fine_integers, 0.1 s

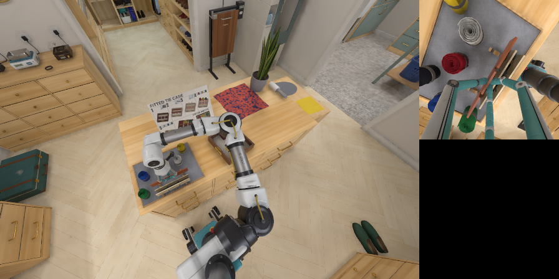R 467 12 83, 0 0 -100, -99 13 0, 1, tips 0 -9 199, 5 4 199, -4 4 199. Camera 124 -43 924, 43 -29 -85, -56 -83 0
46693,1155,8326,-20703,23610,27,57,0,-864,19874,454,402,19879,-363,393,19904

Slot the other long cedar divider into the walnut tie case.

46635,-2209,11026,-19439,24663,46,1476,0,727,19281,-1438,-786,18928,1441,-909,18992
